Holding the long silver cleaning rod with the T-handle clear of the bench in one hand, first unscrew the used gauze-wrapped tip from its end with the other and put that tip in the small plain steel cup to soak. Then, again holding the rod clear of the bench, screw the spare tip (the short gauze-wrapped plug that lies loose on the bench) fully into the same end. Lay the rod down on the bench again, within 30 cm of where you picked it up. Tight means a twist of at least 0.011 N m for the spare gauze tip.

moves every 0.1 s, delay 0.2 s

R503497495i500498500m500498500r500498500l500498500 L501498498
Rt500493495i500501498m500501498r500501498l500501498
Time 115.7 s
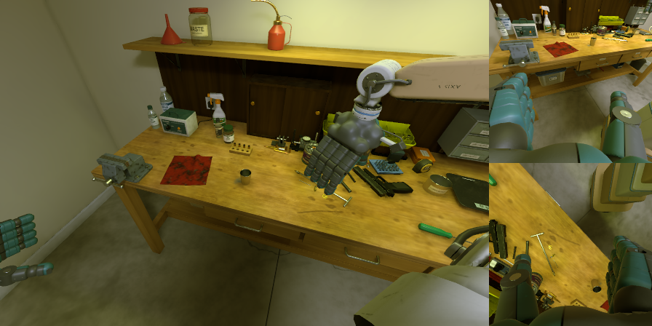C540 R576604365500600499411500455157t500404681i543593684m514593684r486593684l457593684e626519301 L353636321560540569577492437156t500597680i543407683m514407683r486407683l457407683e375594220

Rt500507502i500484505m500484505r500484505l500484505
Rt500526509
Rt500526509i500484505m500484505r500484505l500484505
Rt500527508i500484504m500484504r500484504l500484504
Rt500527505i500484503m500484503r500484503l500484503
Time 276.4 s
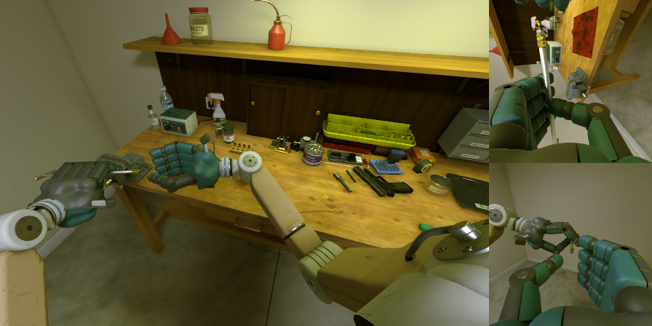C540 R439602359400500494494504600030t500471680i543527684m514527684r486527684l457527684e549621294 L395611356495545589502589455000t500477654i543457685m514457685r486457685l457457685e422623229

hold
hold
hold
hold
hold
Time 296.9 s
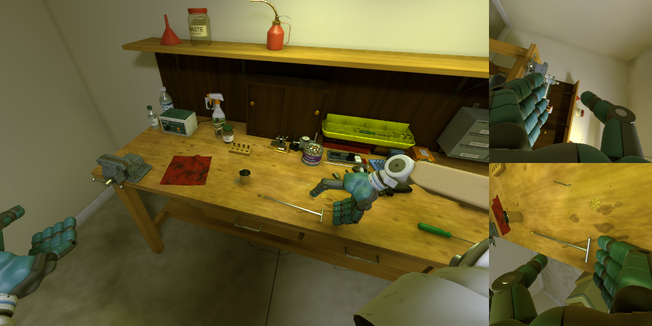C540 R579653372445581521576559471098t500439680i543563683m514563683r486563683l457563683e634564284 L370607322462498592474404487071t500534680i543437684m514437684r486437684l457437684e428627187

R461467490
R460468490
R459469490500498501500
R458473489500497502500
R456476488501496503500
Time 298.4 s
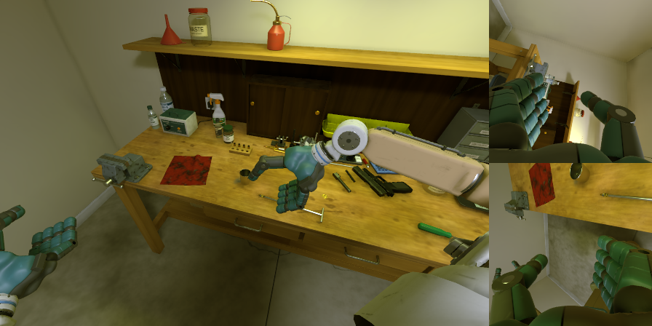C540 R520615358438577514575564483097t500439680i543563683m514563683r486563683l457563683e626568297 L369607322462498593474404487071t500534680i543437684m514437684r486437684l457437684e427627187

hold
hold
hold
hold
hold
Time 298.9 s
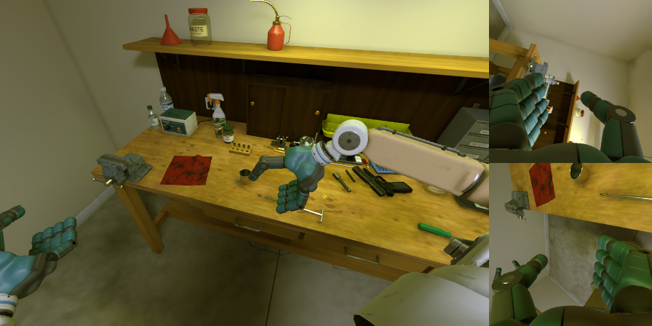C540 R521616358437577514575564483097t500439680i543563683m514563683r486563683l457563683e627568298 L371607322462498592474404487071t500534680i543437684m514437684r486437684l457437684e429627187

hold
hold
hold
hold
hold
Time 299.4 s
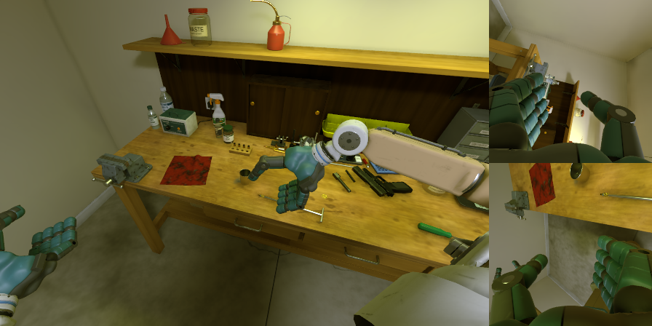C540 R521616358437577514575564483097t500439680i543563683m514563683r486563683l457563683e627568298 L371607322462498592474404487071t500534680i543437684m514437684r486437684l457437684e429627187

hold
hold
hold
hold
hold
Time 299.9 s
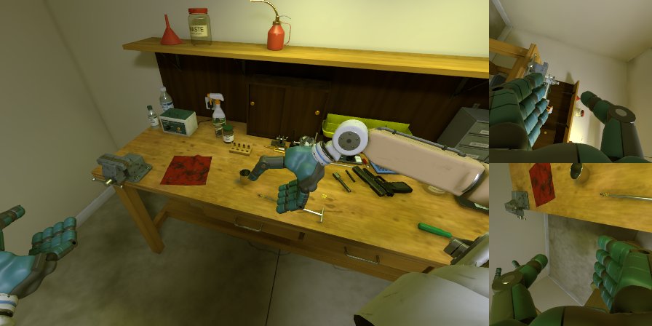C540 R521616358437577514575564483097t500439680i543563683m514563683r486563683l457563683e627568298 L371607322462498592474404487071t500534680i543437684m514437684r486437684l457437684e429627187

done
